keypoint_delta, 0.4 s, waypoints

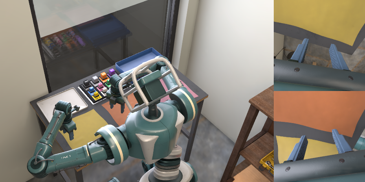R -68 1399 1278, 1 100 0, 87 -1 -49, 59. L -316 1399 1087, -1 100 0, 67 1 -74, 50. Base. Camera 1493, 2 70 71, 100 -3 0

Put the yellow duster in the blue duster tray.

R439515460517500514480500488 L512513514496500497502500501 B500500500
